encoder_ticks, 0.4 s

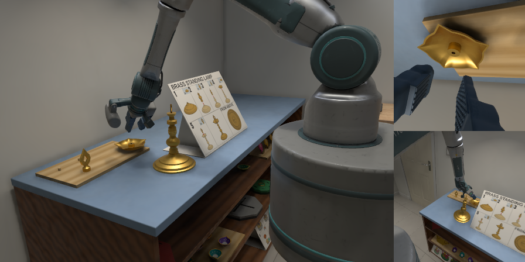R joints -10 52 100 52 -24 -28, 751 45 116, 69 -20 -70, 31 95 3, 32. Torso joints 259. Base. Camera -176 711 439, 64 -71 -30, -75 -66 -3
1936,2639,3189,2637,1776,1730,32,259,0,0,2048

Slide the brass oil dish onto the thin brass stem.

1932,2671,3161,2674,1758,1687,32,259,0,0,2048
